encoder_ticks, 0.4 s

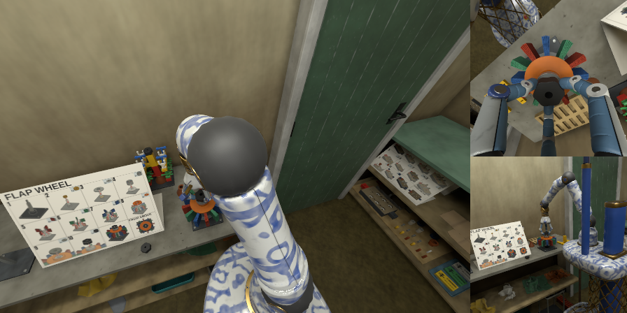R joints -47 19 -31 117 14 49 -17, 417 139 146, -3 0 -100, 91 42 -3, 39, tips 0 -27 146, 25 13 145, -24 14 144. Torso joints 582. Base. Camera 16 127 748, 67 -21 -71, -30 -96 0
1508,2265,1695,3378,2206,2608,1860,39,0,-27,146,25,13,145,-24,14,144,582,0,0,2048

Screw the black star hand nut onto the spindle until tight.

1395,2292,1559,3384,2273,2614,2390,24,0,2,130,-9,-2,125,7,-7,125,582,0,0,2048
